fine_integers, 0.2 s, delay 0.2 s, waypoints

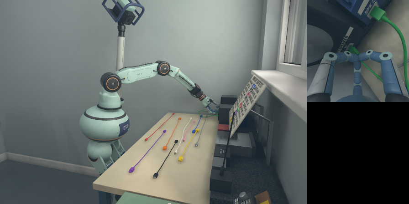R 633 467 42, 67 5 -74, -74 -5 -68, 1, tips 0 -6 130, 9 5 132, -9 4 133. Base. Camera 692 -1206 487, -32 92 -21, 95 32 -3
63273,46670,4241,-18359,17183,-6625,88,0,-608,13018,853,462,13221,-874,384,13262,0,0,0

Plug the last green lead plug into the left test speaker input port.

64337,46549,4286,-18348,17185,-6620,0,0,-333,12801,-14,0,12566,26,32,12590,46,3,-9
